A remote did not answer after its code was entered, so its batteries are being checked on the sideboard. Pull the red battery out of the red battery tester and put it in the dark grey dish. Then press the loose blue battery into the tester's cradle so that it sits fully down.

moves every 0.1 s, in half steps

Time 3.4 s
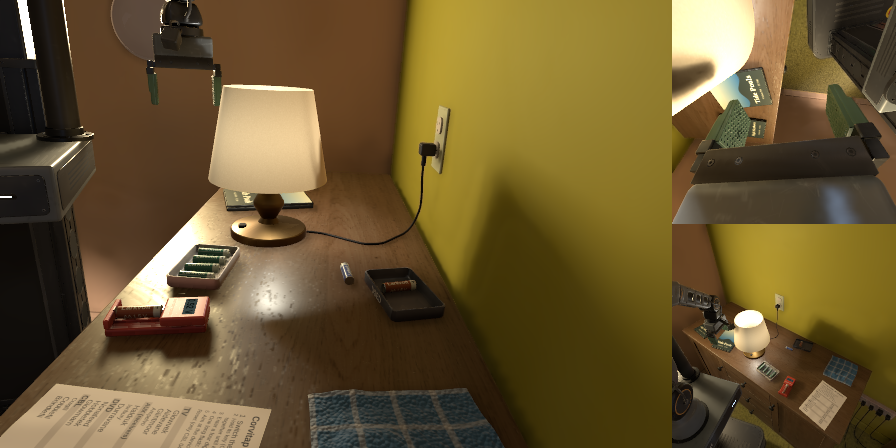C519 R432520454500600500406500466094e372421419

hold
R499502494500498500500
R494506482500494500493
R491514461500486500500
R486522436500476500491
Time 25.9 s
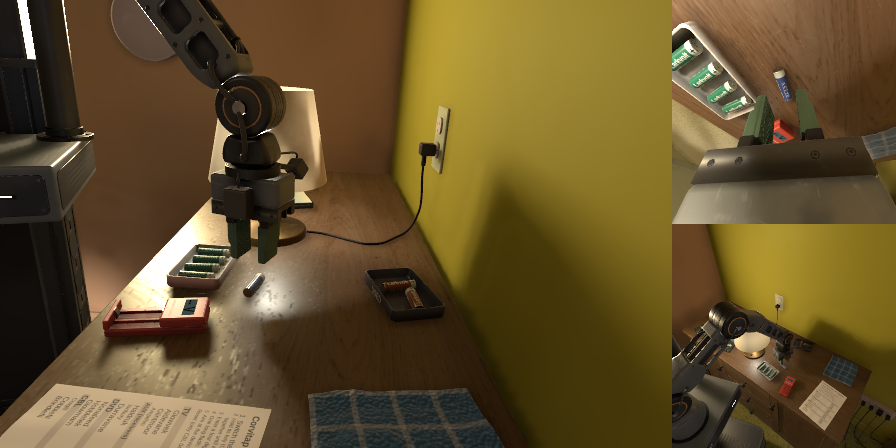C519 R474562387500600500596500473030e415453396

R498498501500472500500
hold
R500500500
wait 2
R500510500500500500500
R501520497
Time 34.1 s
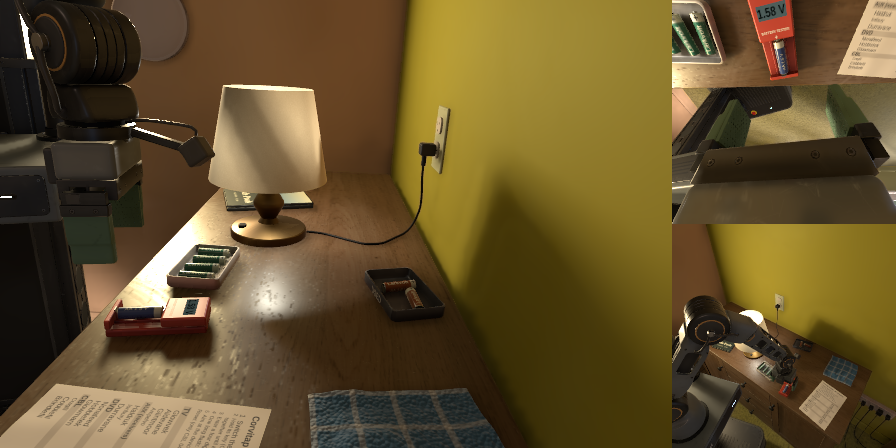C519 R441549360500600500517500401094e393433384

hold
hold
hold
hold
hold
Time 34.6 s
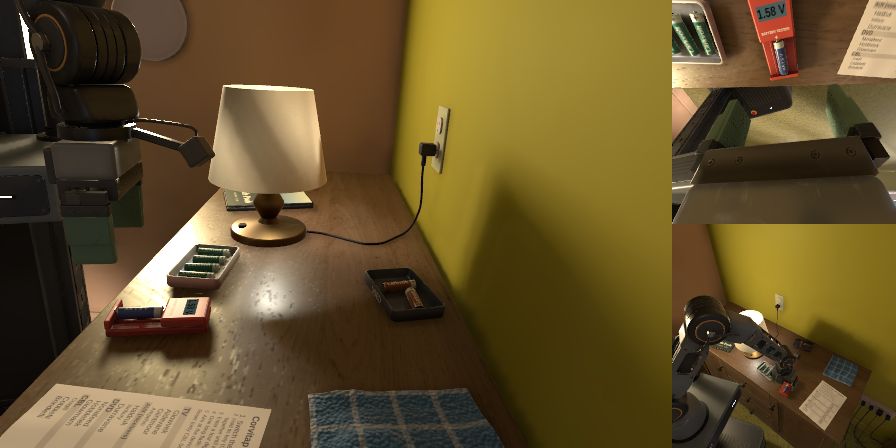C519 R441549360500600500517500401094e393433384

done
